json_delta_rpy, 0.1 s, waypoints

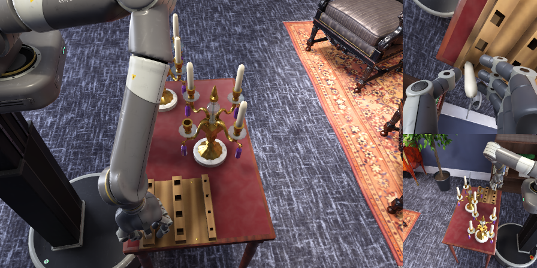R 340 -349 71, 5 2 -100, 92 38 6, 30, tips 0 -28 176, 30 26 178, 0 26 178, -30 26 178. Base. Camera 421 -699 917, 12 62 -78, 98 -17 2

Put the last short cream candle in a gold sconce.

{"arm": {"position": {"x": 0.0, "y": 0.0, "z": -4.0}, "grip": 0.16, "thumb": {"thumb_x": 0.0, "thumb_y": 5.0, "thumb_z": 0.0}, "index": {"index_x": 0.0, "index_y": -5.0, "index_z": 0.0}, "middle": {"middle_x": 0.0, "middle_y": -5.0, "middle_z": 0.0}, "ring": {"ring_x": 0.0, "ring_y": -5.0, "ring_z": 0.0}}, "base": {"forward": 0.2, "left": 0.0, "turn_left": 0.0}}
